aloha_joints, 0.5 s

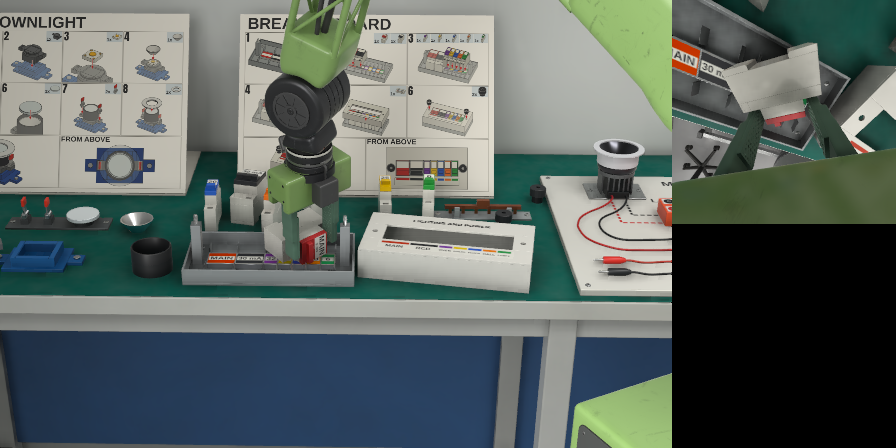R joints -12 54 106 -26 15 24, 866 141 29, 15 -8 -99, 19 -97 11, 55. Torso joints 736. Base. Camera -426 755 744, 81 -41 -43, -45 -89 0
[-0.205, 0.936, 1.848, -0.446, 0.254, 0.427, 0.53, 0.736, 0.000, 0.000, 0.000]

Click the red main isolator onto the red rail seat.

[-0.205, 0.936, 1.848, -0.444, 0.255, 0.426, 0.31, 0.736, 0.000, 0.000, 0.000]
